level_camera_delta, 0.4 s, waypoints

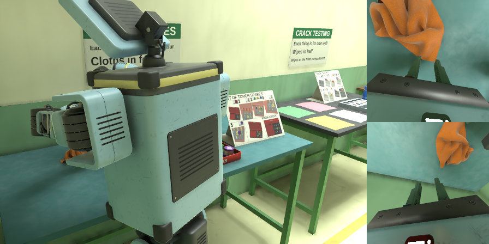R -434 458 1439, -20 98 9, -43 0 -90, 34. L -402 613 1259, -7 97 21, 96 1 29, 34. Base. Camera 665, 1 32 95, 100 -4 0

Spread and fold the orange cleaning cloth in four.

R500500500 L498536511500500500500
